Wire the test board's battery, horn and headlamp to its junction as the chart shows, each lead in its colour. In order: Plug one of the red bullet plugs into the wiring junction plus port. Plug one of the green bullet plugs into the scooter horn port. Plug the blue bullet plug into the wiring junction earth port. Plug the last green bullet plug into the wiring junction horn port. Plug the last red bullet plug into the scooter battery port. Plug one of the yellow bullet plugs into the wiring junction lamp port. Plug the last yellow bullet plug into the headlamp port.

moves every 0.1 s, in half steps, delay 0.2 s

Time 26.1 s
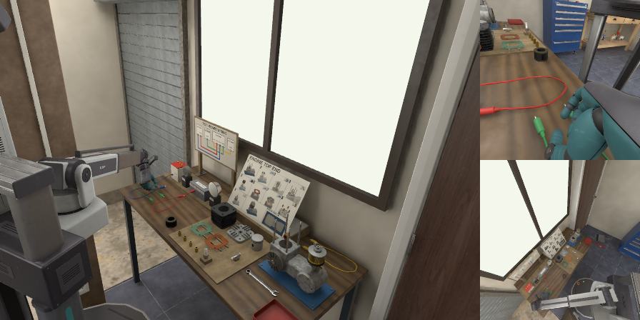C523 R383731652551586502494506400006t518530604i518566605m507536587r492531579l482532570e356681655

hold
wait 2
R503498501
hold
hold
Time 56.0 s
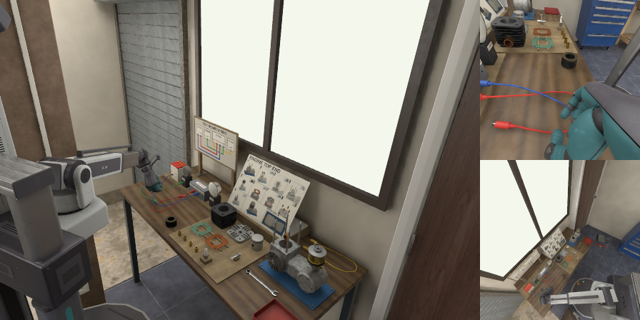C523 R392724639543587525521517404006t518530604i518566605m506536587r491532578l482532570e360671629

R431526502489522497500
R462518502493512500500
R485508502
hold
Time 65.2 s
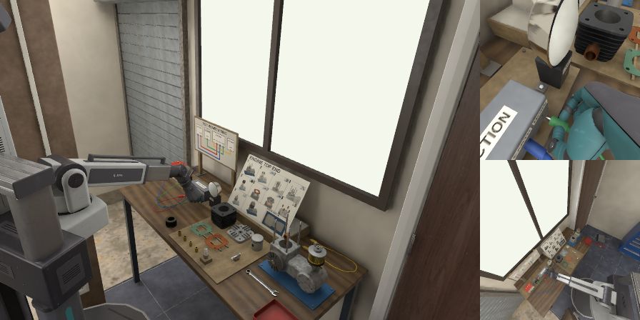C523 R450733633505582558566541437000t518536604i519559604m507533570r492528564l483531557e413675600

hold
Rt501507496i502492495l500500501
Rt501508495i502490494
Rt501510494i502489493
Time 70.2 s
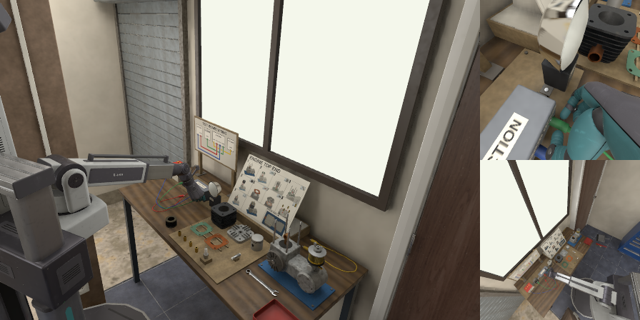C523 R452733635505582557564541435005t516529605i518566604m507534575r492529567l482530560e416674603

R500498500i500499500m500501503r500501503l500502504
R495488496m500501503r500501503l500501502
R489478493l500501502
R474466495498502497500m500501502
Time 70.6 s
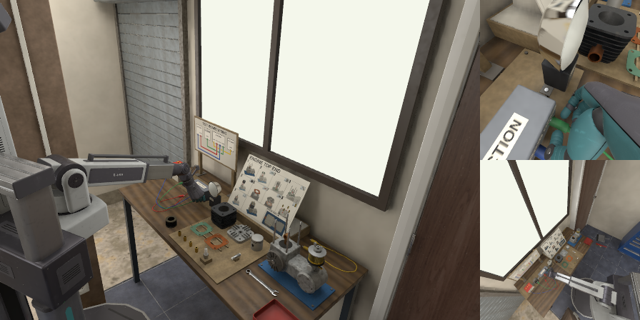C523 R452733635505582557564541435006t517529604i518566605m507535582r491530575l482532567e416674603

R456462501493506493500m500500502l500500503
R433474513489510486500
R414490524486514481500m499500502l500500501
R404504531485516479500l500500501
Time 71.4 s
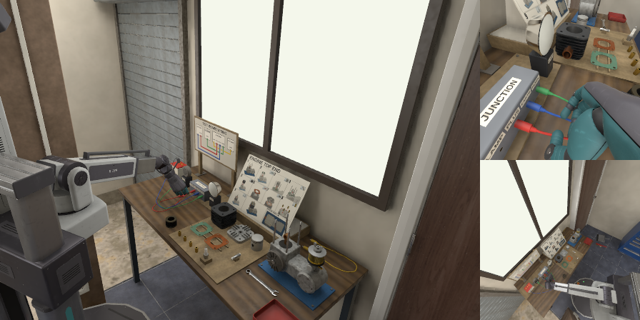C523 R428726639526586544560521423006t517530604i518565605m506536587r491531578l481532570e388671614

R456518515490508492500
R479510508495504496500
hold
hold
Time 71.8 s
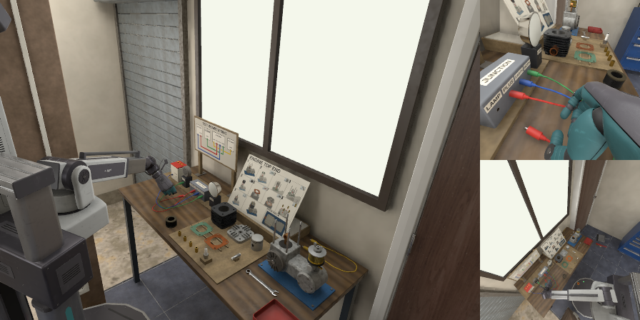C523 R413730643539586532555507417006t517530604i518565605m506536587r491531578l481532570e372678625

hold
hold
R511508507497504499500
R521516515495506499500
R533526524492508495500
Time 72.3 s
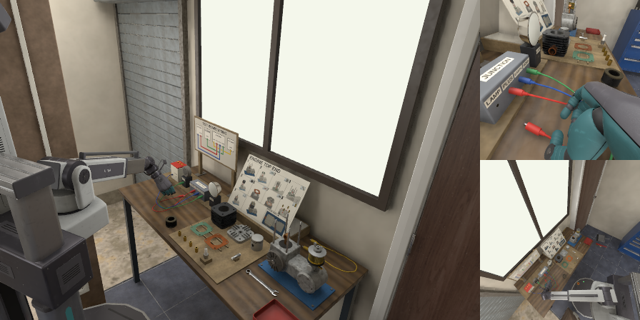C523 R412730644539586532555506416006t517530604i518565605m506536587r491531578l481532570e371679626

R538530528490510495500
R534534526492510495500
R525534518496506498500
R514530508497502499500
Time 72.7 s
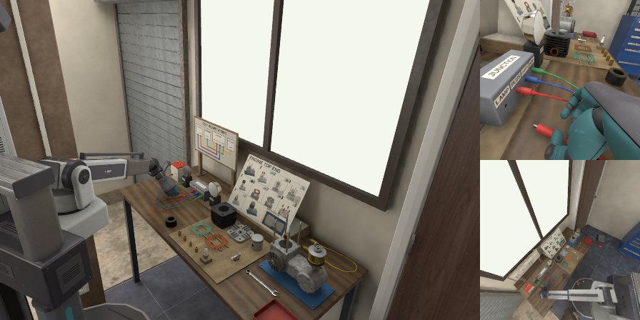C523 R418735648543587525550500413006t517530604i518565605m506536587r491531578l481532570e376685635

R507524503
R503516501
R502510499
hold
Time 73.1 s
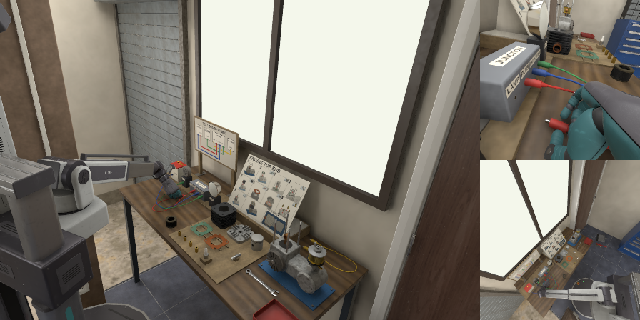C523 R421741650545587521547497412006t517530604i518565605m506536587r491531578l481532570e379691640

hold
hold
Rt500501500m501500500
R503502501t499504500i500497500
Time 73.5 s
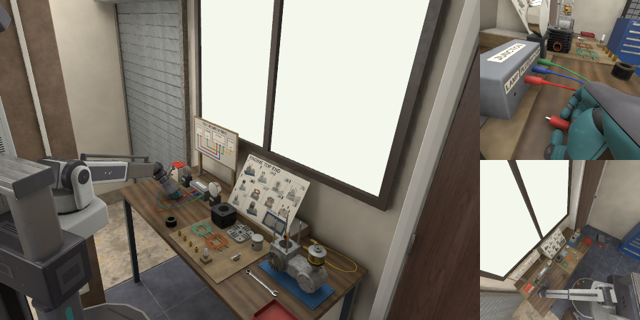C523 R421743650545587521547497412006t518530604i518565605m506536587r491531578l481532570e379692640

Rt500505500i501495499
hold
Ri501495499m499500500
Rt499502500i500495499
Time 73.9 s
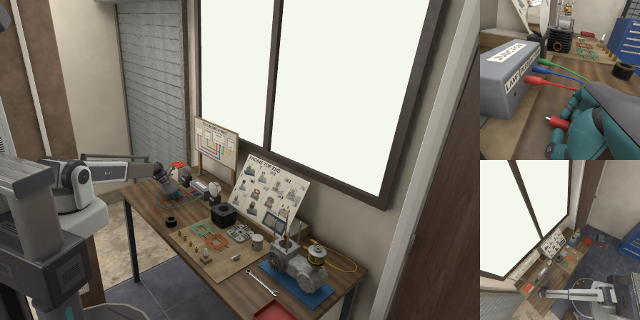C523 R421743650545587521547497412003t518532604i518564605m507536587r491531578l481532570e379692640

Rt500498500i500499500l501500500
Rt500501498i500498498m500500498r500500498l501500499
Rt500504497i501496497m501498496r500499496l502499496
Rt500504499i501495498m501498496r500499496
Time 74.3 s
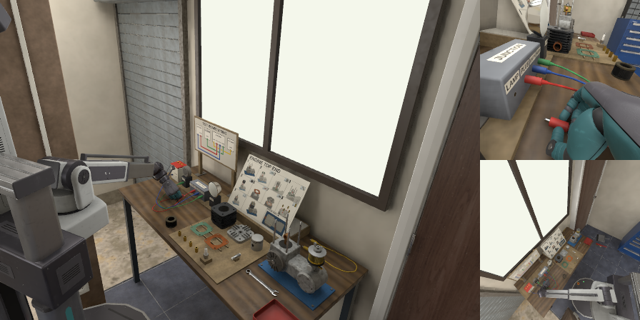C523 R422743650545587521547497412000t518534604i519559604m506536586r491531578l481532570e379692640

Rt500502500i501497499m500498496r500499496l502499496
Rm500498496r500499496l501499496
Rm500499496r500499496l501500497
Rr500499496
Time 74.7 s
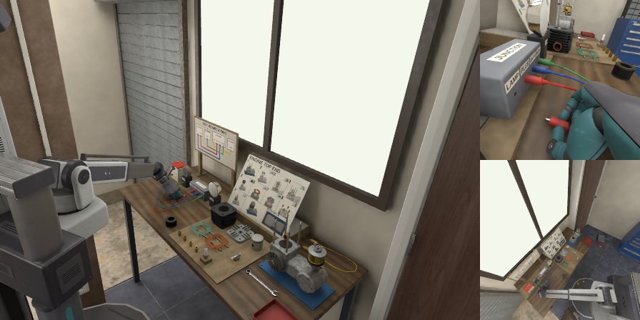C523 R421743650545587521547497412000t518535603i519559604m507534582r491530574l483531566e379692640

hold
Rm500500498r500500497
hold
R503496501
R503486501
R502470499
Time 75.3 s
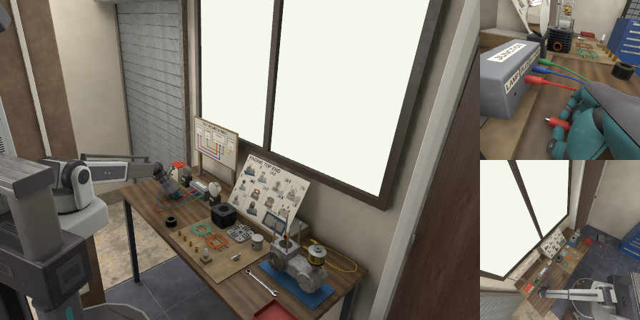C523 R421743650545587521547497412000t518535604i519559604m507533577r492529570l483531562e379692640

R500452500
R501454502
hold
R503494501
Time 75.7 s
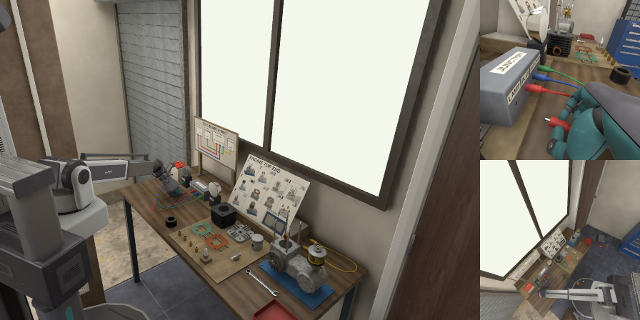C523 R422738650545587521547497412000t518535604i519559604m507533577r492529570l483531562e379687639

hold
hold
hold
R494484509503500501500t500503498i501495497m500500499r500500497l501500500
R485468521505498504500t500504497i501494496m500500497r500500496l501500498
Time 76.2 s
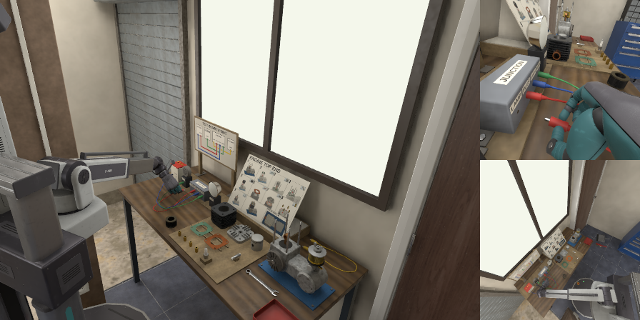C523 R422734650545587521547497412000t518535604i519559604m507533577r492529570l483531562e379684639

R469458538507494507500t500506497i501493496m500499496l501500497
R456460550510490508500m500499496r500499496
R447472558513488511500m500500496r500500496l500500498
R441488561514486512500t500506496i500493496r500500496
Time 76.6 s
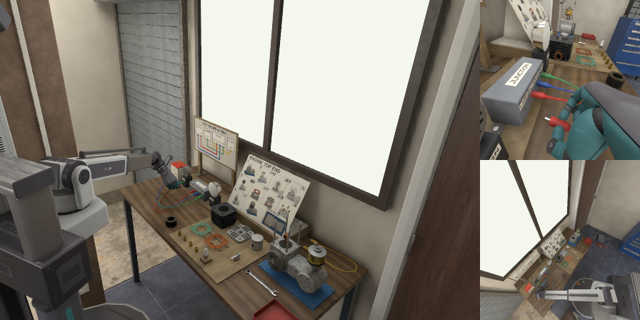C523 R417727656541587526550502413000t518536604i520559604m507533573r492529568l483531559e376678641

R440494563513486513500t501508496i501491496
R440496563513486513500t501509495i502490495
R440496563513486513500t501510494i502489494
R444500562513488513500t501512492i502488492l501500500
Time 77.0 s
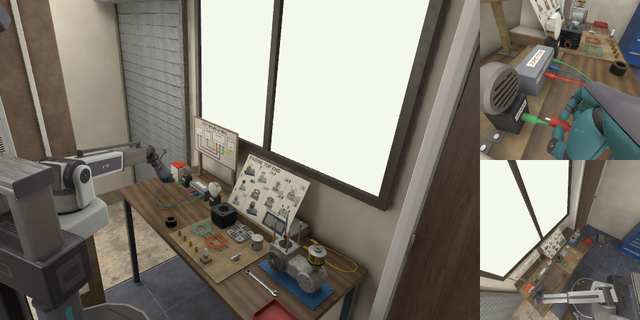C523 R403724669531587538557515419000t518536604i519558604m507533570r492529565l483531557e368672646

R463512555510490513500t501513491i502487492
R486526546508492509500
R503528531
R512522516
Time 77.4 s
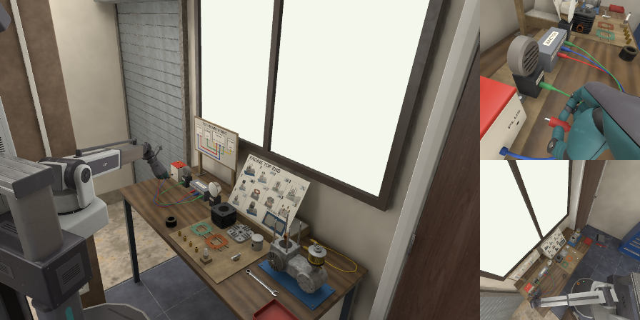C523 R393724681521586546561525425000t518536604i520558604m507533570r492529564l483531557e361670653

R511512507t501511492i501489493
Rt501507495i500493496m500500499r499500498
Rt501506495i500495497
hold
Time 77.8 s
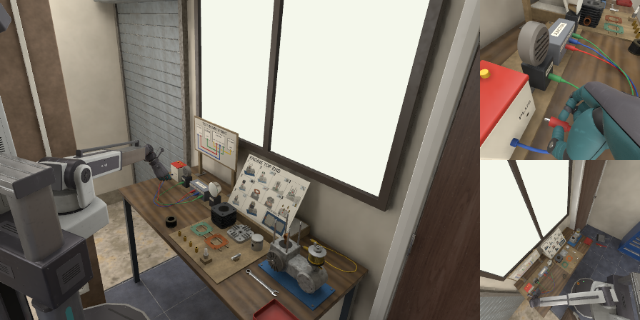C523 R394729686519586548562527426000t518536604i520558604m507533570r492529564l483531557e363674656

hold
Rt500505496i501493497
hold
hold
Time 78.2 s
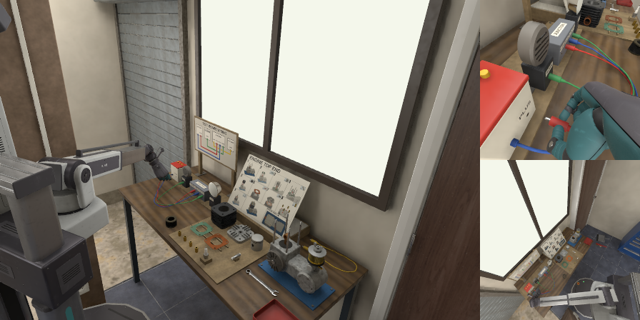C523 R394729686519586548562527426000t519536604i519559604m507533570r492529564l483531556e363674656

hold
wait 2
R507504503500498500500
R511508507
R516512511499496503500
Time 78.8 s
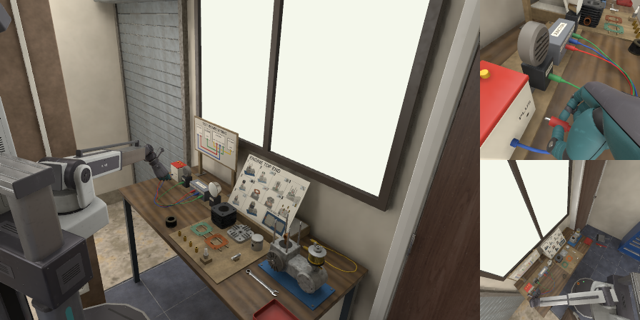C523 R394729686519586548562527426000t519536604i519559604m507533570r492529564l483531556e363674656

R518514515499494503500
R519514516500494500500
R518510515
R516506511
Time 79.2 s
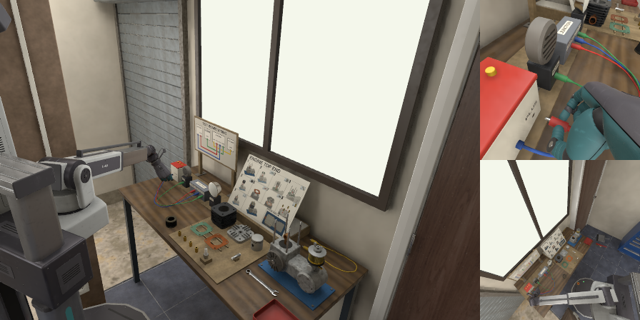C523 R397732688517586548564528428000t519536604i519559604m507533570r492529564l483531556e366676658

R515502509
R511500507
R508498505
hold
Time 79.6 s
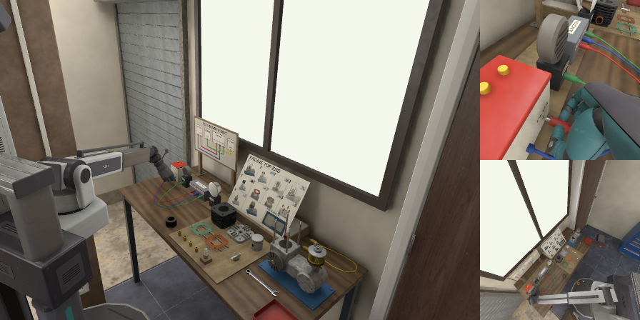C523 R400733691516586548565527429000t519536604i519559604m507533570r492529564l483531556e368678660

R505500501t500506496i502491495
Rt500508495i502490494
Rt500509494i502489493
Rt501511493i503488493
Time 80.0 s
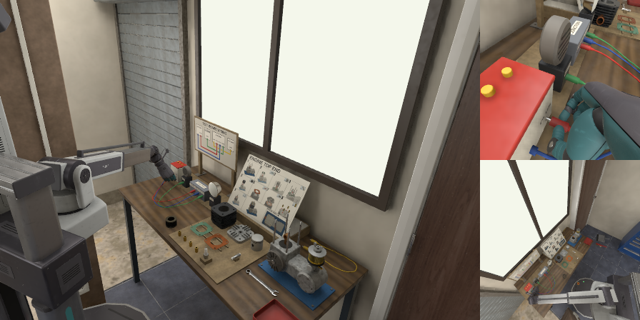C523 R401733691516586548565527429000t518536604i519559604m507533570r492529564l483531556e369677661

Rt501514491i503485491m500500501
R501500502499502503500t502519487i504482487
R501500502499504503500t502519486
R501500502498504501500t503521485i504482487
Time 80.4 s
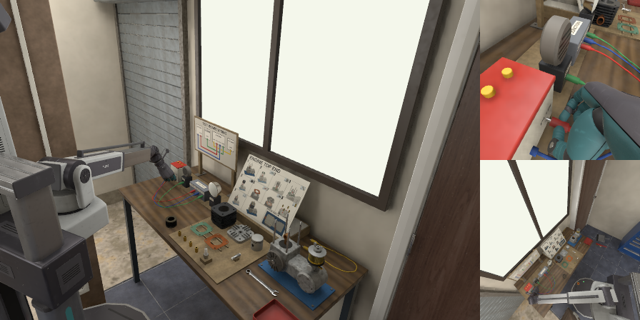C523 R401733691517586548565527429000t517536604i519558603m507533570r492529564l483531556e369677661

Rt503521484m500500499
hold
hold
R504500502
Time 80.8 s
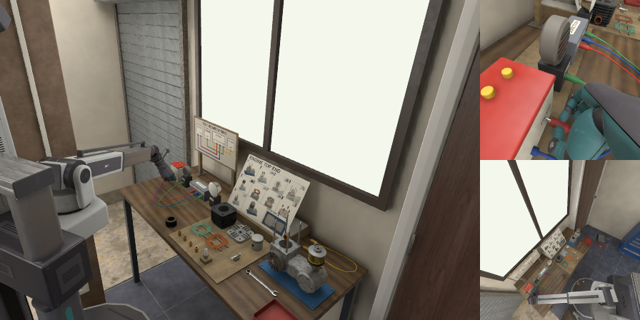C523 R401733691517587547563527427000t517536605i519557603m507533570r492529564l483531556e369677662

R507500503
R509500506
R510500508
R512500509
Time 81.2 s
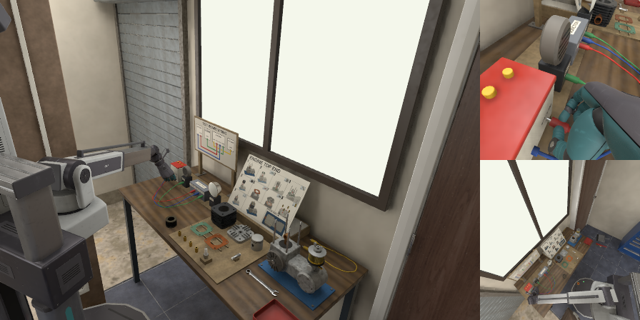C523 R401733691517587547563527427000t517536605i519557603m507533570r492529564l483531556e369677662

R512500509
R513502511
R514502512501500502500
R514502512
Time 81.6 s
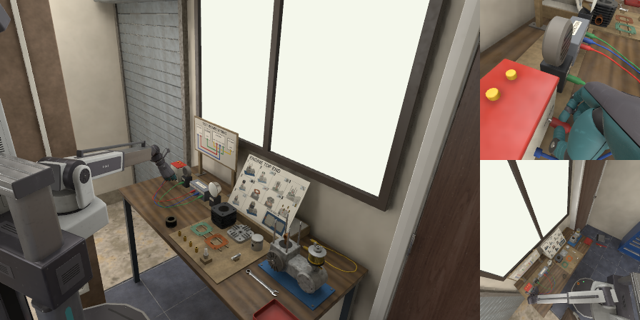C523 R401733692517587547563527427000t516537605i519557603m507533570r492529564l483531556e370677663

hold
R510502508t504520485i504481485
hold
hold
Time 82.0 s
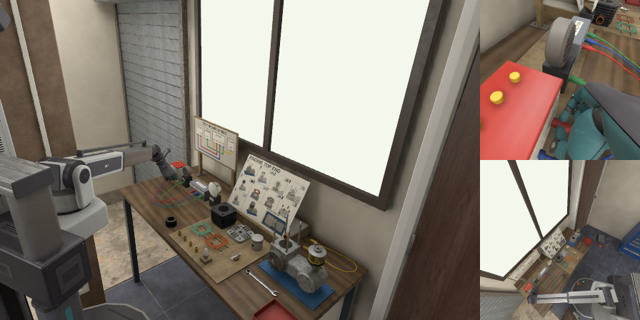C523 R402733693517586548563528427000t516537605i519557603m507533570r492529564l483531556e371677663

hold
R506504506
R501504502
R499504498
R496504498
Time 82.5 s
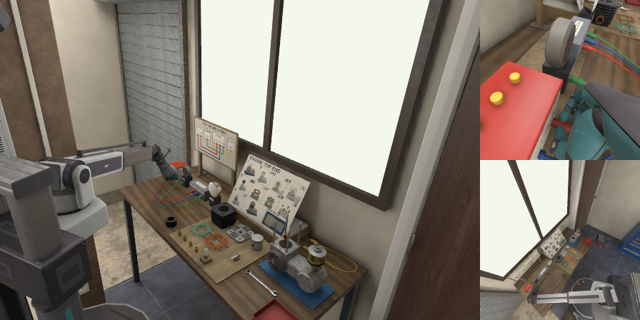C523 R402733693517586548563528427000t516537605i520557603m507533570r492529564l483531556e371677663

R496502498
hold
R499502498
hold
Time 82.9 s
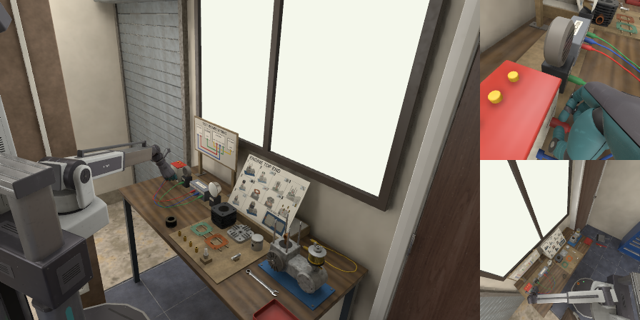C523 R402733692516586548563528427000t517536605i520557603m507533570r492529564l483531556e371677663

R502500499
hold
hold
R500500500
R502500499
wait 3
Rt503520486i503482487l500500501
Rt501510494i501491495r500500499
Rt500499500i500501500r501500500l501500500
Rr501500500l501500500
Rr499500500
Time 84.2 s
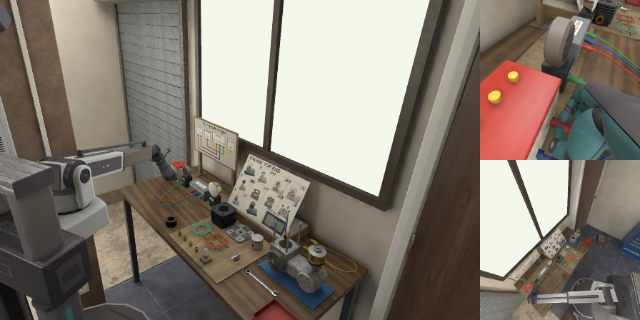C523 R402733692516586547563528427000t517536605i519557603m507533570r492529564l482531557e371677663

Rt500499499i500501500r499500500
Rt500498499i500501500
Rt499495500i499506501m500500502r500500501l500500502
Rt500493499i499508501m500501508r500500505l500499505
Rt500496499i498506501m500501511r499502509l500501507
Rt501500499i499502500m499502511l500500507
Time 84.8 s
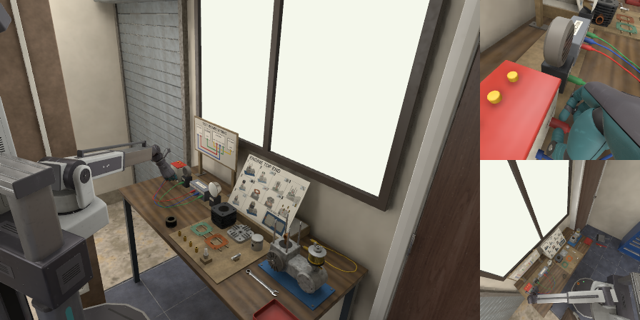C523 R402733692516586547563528427000t517533605i520560604m507533570r492528564l483530556e371677663

Rm499503508r500501505l500502508
Ri500499500m500503506r500501503
R499492498m500501503r500501503l500502505
R492482495m500501502r500501503
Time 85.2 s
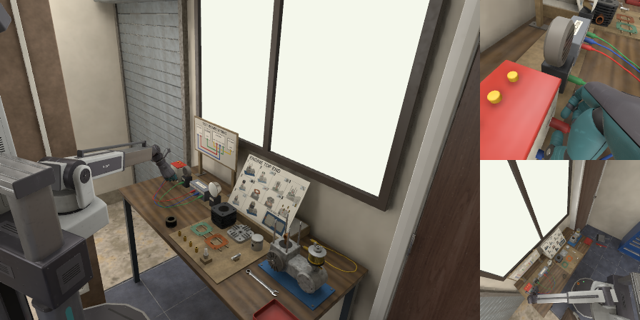C523 R402733692516586547563528427006t517529604i518566605m506534583r491530574l482531565e371677663

R491466485499500498500
R492448472498500497500
R502438454494500494500m500500501l500500501
R513434436492502491500
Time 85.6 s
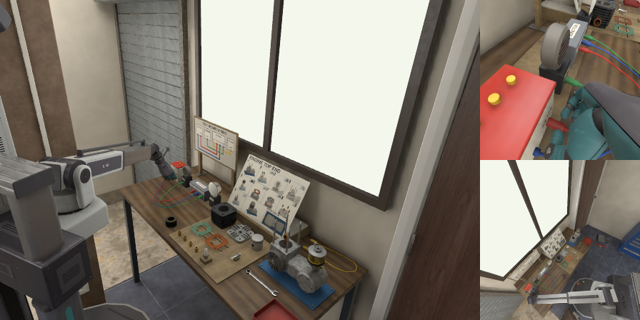C523 R401729691517587547563527427006t518530604i518566605m506536586r492531578l482532570e369674661

R520432425490502487500
R521432419490500487500
R522432421488500488500
R522434421487502487500
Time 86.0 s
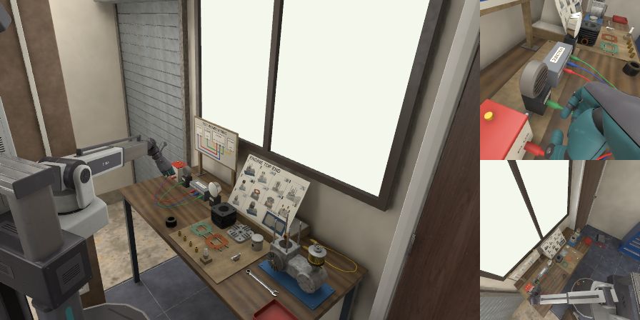C523 R402715678522587543564520426006t518530604i518566605m506536587r492531578l482532570e368663651

R521436424489502486500
R521434424490500487500
R520444434491500489500
R516458450492502491500
